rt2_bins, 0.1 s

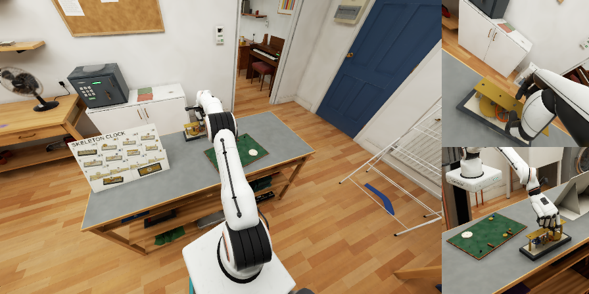R 876 -222 108, -2 1 -100, 99 -17 -2, 20, tips 24 38 156, 24 94 157, 9 64 89, -15 61 79, -32 60 72. Camera 13 113 783, 60 -36 -72, -52 -86 0

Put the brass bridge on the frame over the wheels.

0 128 128 126 128 128 128 246 128 128 128 128 128 128 128 128 128 128 128 128 128 128 128
